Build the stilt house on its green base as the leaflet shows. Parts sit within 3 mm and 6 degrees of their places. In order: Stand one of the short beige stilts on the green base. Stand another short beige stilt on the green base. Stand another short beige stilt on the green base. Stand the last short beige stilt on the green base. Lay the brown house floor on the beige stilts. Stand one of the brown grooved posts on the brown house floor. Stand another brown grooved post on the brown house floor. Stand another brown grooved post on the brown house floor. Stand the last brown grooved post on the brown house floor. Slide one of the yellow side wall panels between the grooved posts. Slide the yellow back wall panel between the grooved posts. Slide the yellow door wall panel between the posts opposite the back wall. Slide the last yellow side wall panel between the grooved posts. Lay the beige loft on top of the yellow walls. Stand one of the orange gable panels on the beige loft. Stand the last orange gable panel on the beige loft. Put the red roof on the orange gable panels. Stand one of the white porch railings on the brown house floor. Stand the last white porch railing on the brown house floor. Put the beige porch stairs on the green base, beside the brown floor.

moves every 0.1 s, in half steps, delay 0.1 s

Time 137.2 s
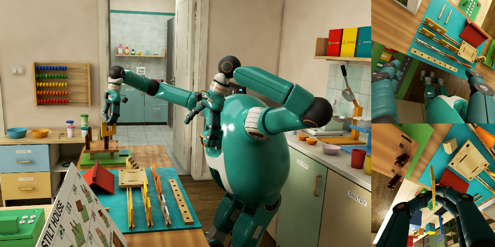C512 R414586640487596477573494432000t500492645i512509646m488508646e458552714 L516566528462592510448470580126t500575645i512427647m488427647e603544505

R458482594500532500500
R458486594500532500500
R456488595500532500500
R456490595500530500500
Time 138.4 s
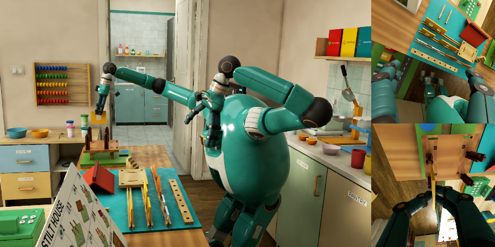C512 R389586693477597488522493403000t500492645i512509646m488508646e467551730 L516566528462592510448470580126t500575645i512427647m488427647e603544505

R500502498500500500500
hold
hold
R500502498
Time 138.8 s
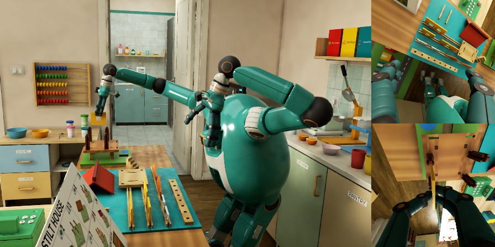C512 R389587693476597489521494402000t500492645i512509646m488508646e467551731 L516566528462592510448470580126t500575645i512427647m488427647e603544505

R500506498502498502500
R498510498
R498512500502498502500
R498512500
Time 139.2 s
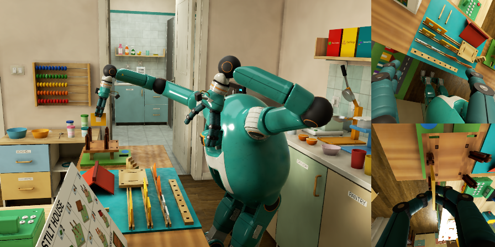C512 R389588693475596490522495403000t500492645i512509646m488508646e468551731 L516566528462592510448470580126t500575645i512427647m488427647e603544505

R500512500
R500512500
R500512500
R500510500
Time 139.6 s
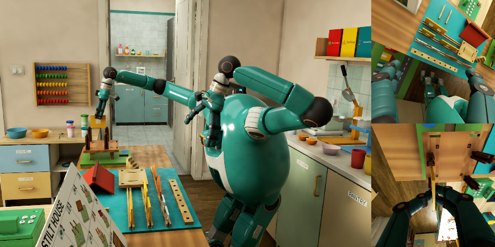C512 R389591693475596490523496403000t500492645i512509646m488508646e468552732 L516566528462592510448470580126t500575645i512427647m488427647e603544505

R500510500t500519490
R500512502
R500512502
R500508500
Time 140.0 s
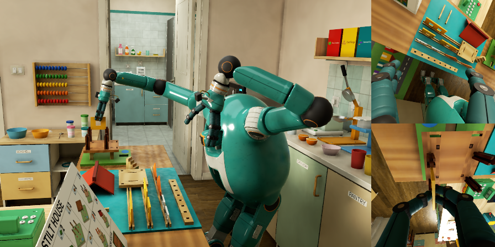C512 R389594693475596490523496403000t500492645i512508646m488508646e468553732 L516566528462592510448470580126t500575645i512427647m488427647e603544505

hold
hold
R500518500
R500534500
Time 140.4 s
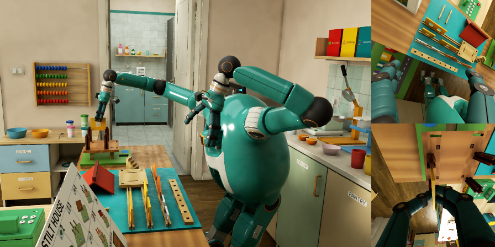C512 R389595693475596490523496403000t500492645i512508646m488508646e468553733 L516566528462592510448470580126t500575645i512427647m488427647e603544505

R500542500
R500544500
R500544500
R500540500
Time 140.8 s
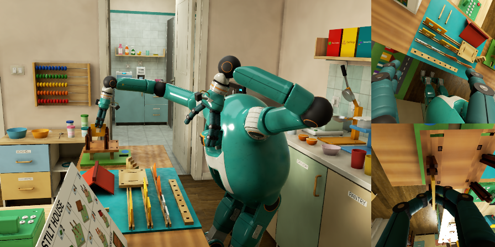C512 R389604693475596490523496403000t500492645i512508646m488508646e468556734 L516566528462592510448470580126t500575645i512427647m488427647e603544505

R500530500
R500520500
hold
hold
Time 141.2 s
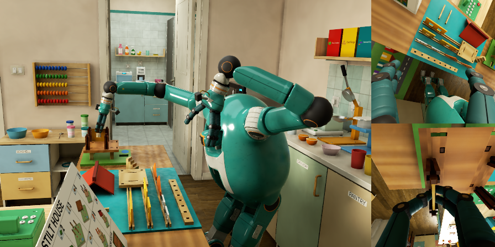C512 R389610693475596490523496403000t500492645i512508646m488508646e469558735 L516566528462592510448470580126t500575645i512427647m488427647e603544505

hold
Rt500510495i500491496m500490495
Rt500499500i500499500m500499500
R500498500t500499500i500501500m500501500
Rt500498500i500503500m500503500
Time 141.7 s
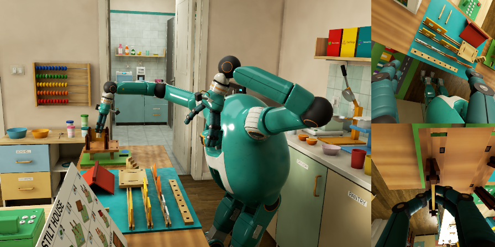C512 R389610693475596490523496403001t500490645i512509646m488508646e469558735 L516566528462592510448470580126t500575645i512427647m488427647e603544505

Rt500497500i500504500m500504500
R500494500t500492500i500508500m500508500
R500478498t500485500i500514500m500515500
R500460496
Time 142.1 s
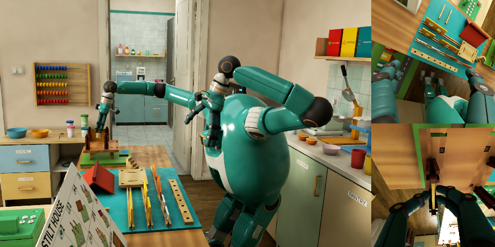C512 R389609693475596490523496403013t500484645i512515646m488515646e469558735 L516566528462592510448470580126t500575645i512427647m488427647e603544505

R502440484500494500500
R506428468500484500500
R510446449500474502500
R515476431500468502500
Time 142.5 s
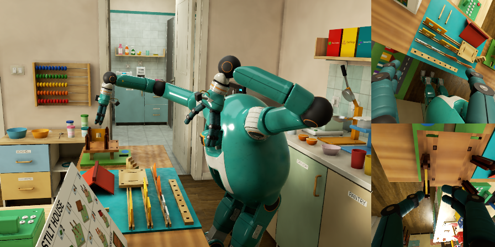C512 R390595688476596487530495405034t500474645i512525646m488525646e467555732 L516566528462592509448470580126t500575645i512427647m488427647e603544505

R516494423498464502500
R516496423498462502500
R516496423498462502500
R516496421496464501500
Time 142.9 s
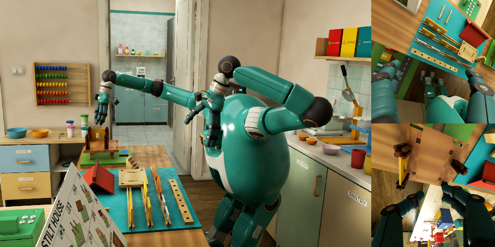C512 R393594671479596480555495417035t500474645i512525646m488526646e464555727 L516566528462592509448470580126t500575645i512427647m488427647e603544505

R516496423496464501500e482500468
R516498423498462502500e482498464
R516502423498464502500
R516506421498464504500
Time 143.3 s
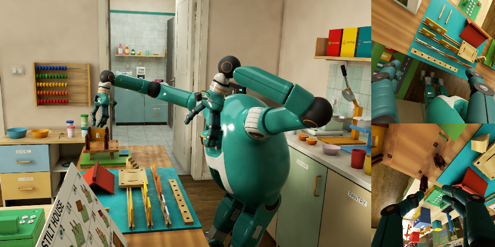C512 R397593654484595473576494435035t500474645i512525646m488526646e460555720 L516566528462592509448470580126t500575645i512427647m488427647e603544505

R516518421498462502500
R514526421498462502500
R511542429498468502500
R512554439498472502500
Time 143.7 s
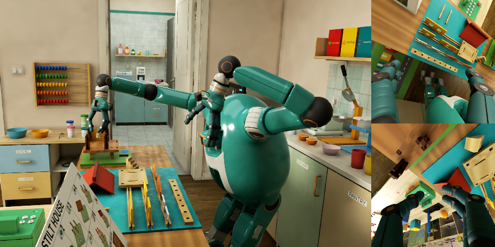C512 R400598637491594468591494459035t500474645i512525646m488526646e455558710 L516566528462592509448470580126t500575645i512427647m488427647e603544505

R506552465498482502500
R502544486
R500524498
hold
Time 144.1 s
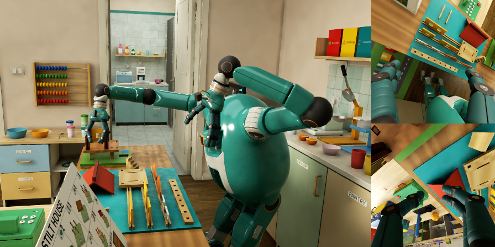C512 R401608630494594466595494469035t500474645i512525646m488526646e453564705 L516566528462592509448470580126t500575645i512427647m488427647e603544505

R500500500500500500500
hold
hold
B499500507
B498501520
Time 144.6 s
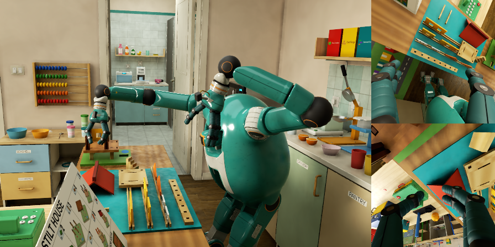C512 R401608630494594466595494469035t500474645i512525646m488526646e453564705 L516566528462592509448470580126t500575645i512427647m488427647e603544505

R502498500 B496502536
B494502548
B493503559
B493503567
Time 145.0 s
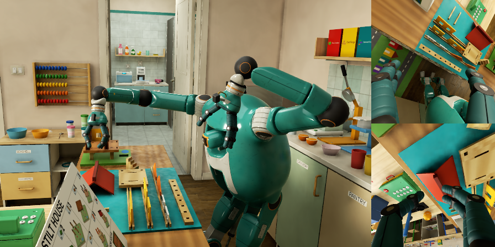C512 R405608611499594466598494480035t500474645i512525646m488526646e449564694 L531566523461592505439470573126t500575645i512427647m488427647e617544509

B492503572
B492503573
B492504572
B492504567
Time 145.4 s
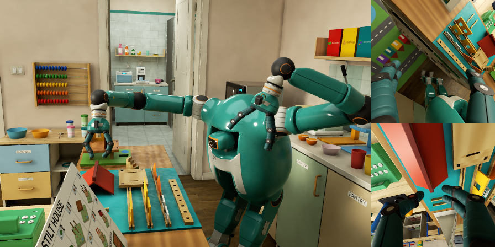C512 R419608576506594466600494502035t500474645i512525646m488526646e444564668 L561566518461592496424470558126t500575645i512427647m488427647e647544522

B493503558
B494502549
B496501537
B498501523
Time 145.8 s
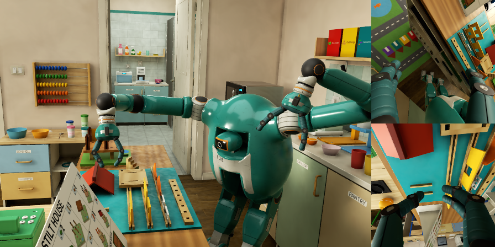C512 R435608552512594468598494519035t500474645i512525646m488526646e444564644 L584566518462592490416470545126t500575645i512427647m488427647e670544539

hold
hold
hold
hold
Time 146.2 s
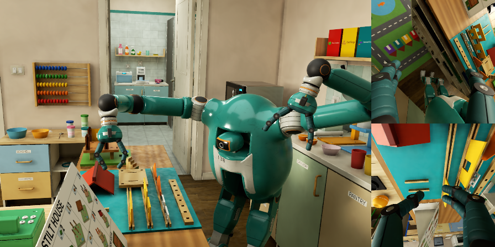C512 R437608548512594468598494521035t500474645i512525646m488526646e444564639 L588566518463592489415470543126t500575645i512427647m488427647e675544543

hold
hold
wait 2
R506486492
R519476479
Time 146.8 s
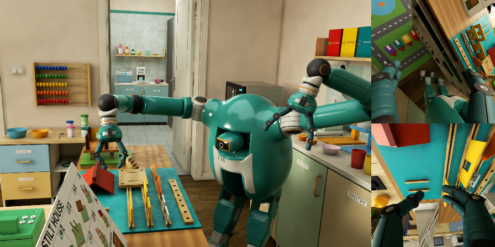C512 R437608548512594468598494521035t500474645i512525646m488526646e444564639 L588566519463592489415470543126t500575645i512427647m488427647e675544543

R536494457
R552524436
R560538425
R561540424
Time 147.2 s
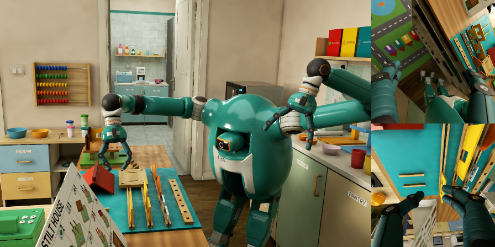C512 R444608540513594468598494521035t500474645i512525646m488526646e447564631 L588566519463592489415470543126t500575645i512427647m488427647e675544543

R558542428
R550542438
R533542460
R515538481
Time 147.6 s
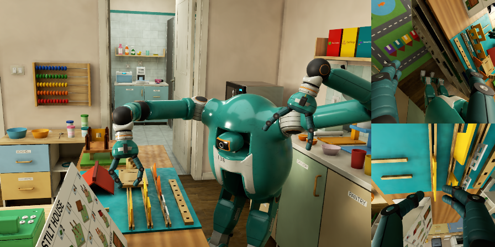C512 R457617524513594468598494521035t500474645i512525646m488526646e454568617 L588566519463592489414470543126t500575645i512427647m488427647e675544543

R504524495498502499500
hold
hold
hold
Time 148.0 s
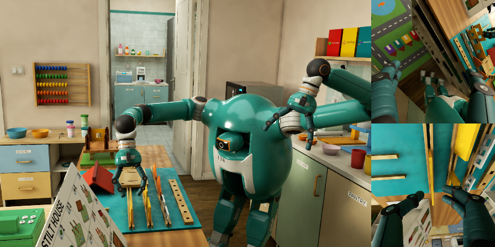C512 R459622522513594468598494521035t500474645i512525646m488526646e456571615 L588566519463592489415470543126t500575645i512427647m488427647e675544543

hold
hold
R498516499502500501500t500504500i500497500m500496500
R500530497t500505500i500496500m500495500
R500536497502500501500
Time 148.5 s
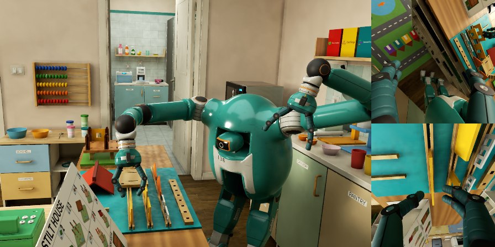C512 R458623522512594468598494521033t500474645i512525646m488525646e456571615 L588566519463592489415470543126t500575645i512427647m488427647e675544543

R498528499502500501500t500505500i500496500m500495500
R500518500t500505500i500496500m500495500
Rt500505500i500496500m500495500
Rt500505500i500496500m500495500
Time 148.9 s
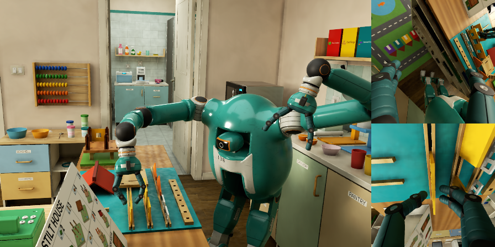C512 R458630522512594469598494520021t500481645i512520646m488519646e456574614 L588566519463592489415470543126t500575645i512427647m488427647e675544543

Rt500505500i500496500m500495500
Rt500505500i500496500m500495500
Rt500505500i500496500m500495500
Rt500505500i500496500m500495500
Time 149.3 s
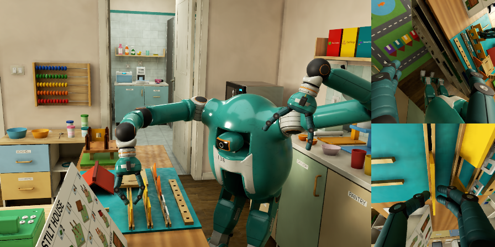C512 R458630522512594469598494520010t500487645i512515646m488513647e456574614 L588566519463592489415470543126t500575645i512427647m488427647e675544543

Rt500505500i500496500m500495500
Rt500502500i500496500m500498500
Rt500499500i500496501m500500499
Ri500496500m500500499
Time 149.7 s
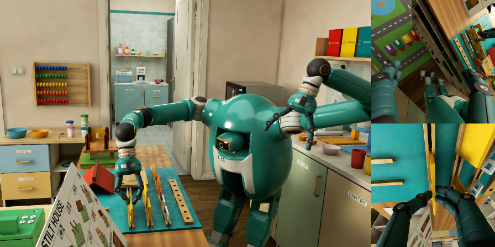C512 R458630522512594469598494520003t500491646i512511646m488510647e456574614 L588566519463592489415470543126t500575645i512427647m488427647e675544543

Rt500506498i500498499m500495499
Rt500516493i500492496m500488496
Rt500523488i500486493m500483493
Rt500523487i500484492m500481491
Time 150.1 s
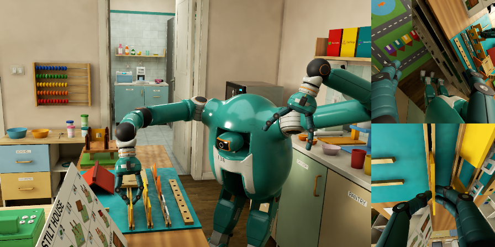C512 R458630522512594469598494520001t500492645i512509647m488509647e456574614 L588566519463592489415470543126t500575645i512427647m488427647e675544543

Ri500483491
R501500498
Ri500484492
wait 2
R500484500
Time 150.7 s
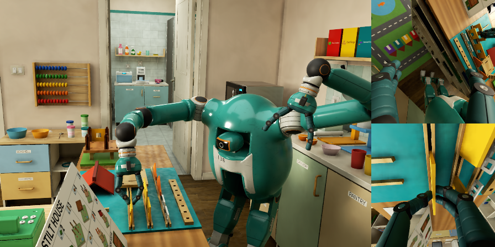C512 R458630521512594469598494521000t500493645i512509646m488509647e457574614 L588566519463592489415470543126t500575645i512427647m488427647e675544543

R499466502
R491448508500498500500
R483438519500494500500
R466430537500488500500
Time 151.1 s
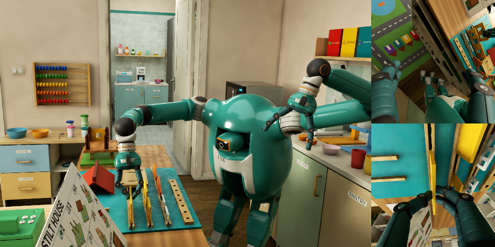C512 R458623522512594469598495521000t500493645i512509646m488509647e456571614 L588566519463592489415470543126t500575645i512427647m488427647e675544543

R451428553501486498500
R444426560501484498500t500521488m500480490
R444426560500482500500
R445428559500482500500
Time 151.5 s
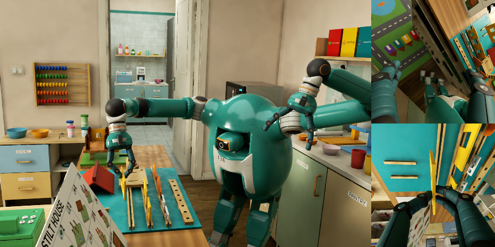C512 R448608532516594470595494531000t500493645i512509646m488509647e451564622 L588566519463592489415470543126t500575645i512427647m488427647e675544543

R444426560500482500500
R445428561500482500500
R446428560500482500500
R446432557500484500500
